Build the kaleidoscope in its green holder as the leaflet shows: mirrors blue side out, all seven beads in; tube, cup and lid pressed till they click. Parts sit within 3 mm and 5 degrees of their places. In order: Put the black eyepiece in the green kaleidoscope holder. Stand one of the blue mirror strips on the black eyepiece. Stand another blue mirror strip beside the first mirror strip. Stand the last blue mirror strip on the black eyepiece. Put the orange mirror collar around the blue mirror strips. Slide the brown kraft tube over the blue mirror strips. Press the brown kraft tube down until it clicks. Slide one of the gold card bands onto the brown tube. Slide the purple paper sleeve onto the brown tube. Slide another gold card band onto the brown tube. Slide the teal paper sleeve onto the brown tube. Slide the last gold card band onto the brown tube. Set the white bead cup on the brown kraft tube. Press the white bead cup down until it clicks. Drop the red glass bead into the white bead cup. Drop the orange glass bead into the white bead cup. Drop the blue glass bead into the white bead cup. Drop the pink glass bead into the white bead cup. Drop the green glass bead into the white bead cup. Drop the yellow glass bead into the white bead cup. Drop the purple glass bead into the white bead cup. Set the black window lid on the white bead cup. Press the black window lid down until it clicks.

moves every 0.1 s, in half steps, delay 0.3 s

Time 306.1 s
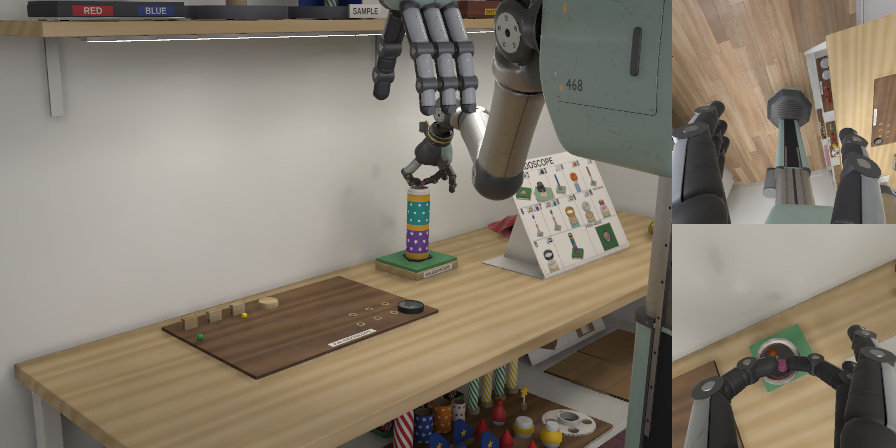C516 R546610749479585549592500539007t500485628i523578645m500510630r477578645e572580638 L517525469500600500459500591126t500576645i523426647m500426647r477426647e586444436

Rm500496498
R502498499t500501499m500498499
Rt500499500m500501500
hold
Rt500499500m500501500
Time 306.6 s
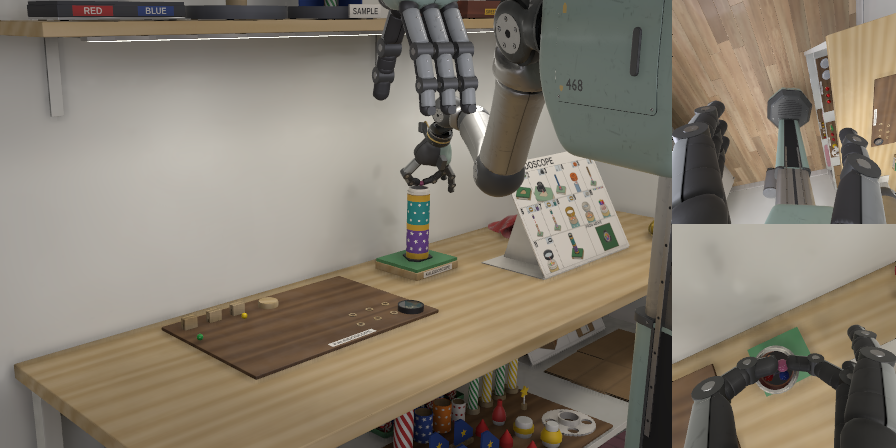C516 R545611751479585549592500539007t500485628i523578645m500510630r477578645e573579639 L517525468500600500459500591126t500576645i523426647m500426647r477426647e586444436

Rt500499500
Rt500496500m500503500
Rt500493500i500508496m500508499r500508496
Ri500514492r500516491
Rt500497500i500519488m500506500r500517491
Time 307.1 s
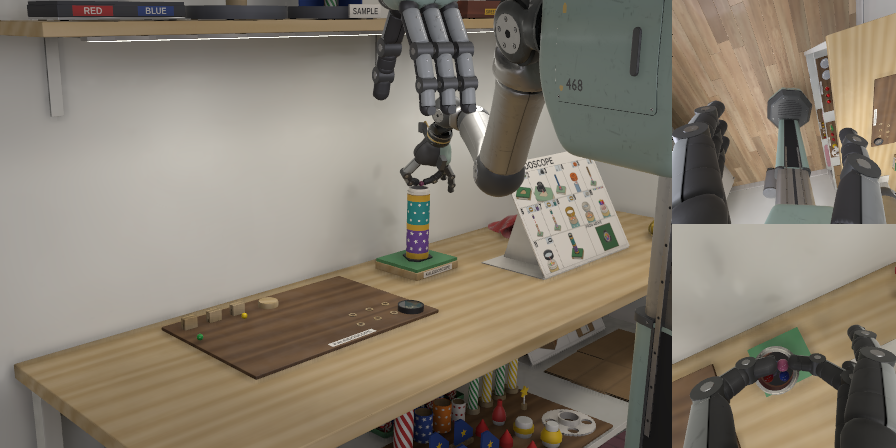C516 R545611751479585549592500539010t500484629i523578645m500512631r477578645e573579640 L517525469500600500459500591126t500576645i523426647m500426647r477426647e586444436

Ri500516489r500513492
Ri500512491r500510492
R501494498r500507494
R501472498
R501448496i500502498
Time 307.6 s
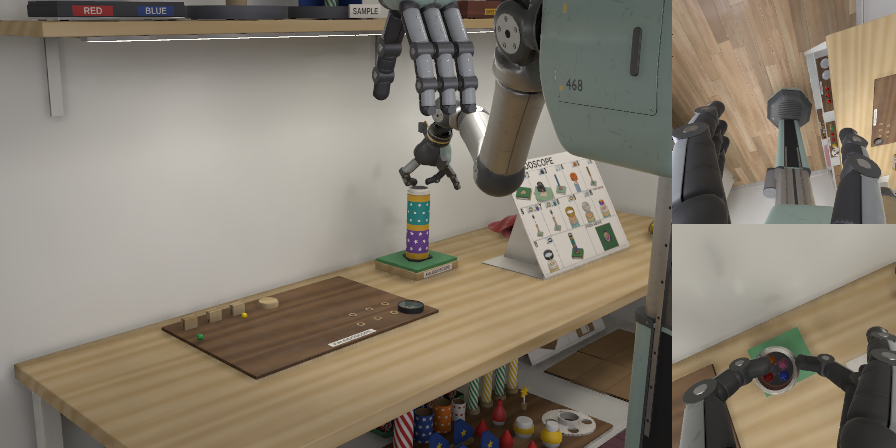C516 R545611751479585549592500539024t500478628i523595635m500519630r477595636e573579639 L517525469500600500459500591126t500576645i523426647m500426647r477426647e586444436

R491436484
R474440466r500501499
R450464441
R432488419499502498500
R423498411497502497500
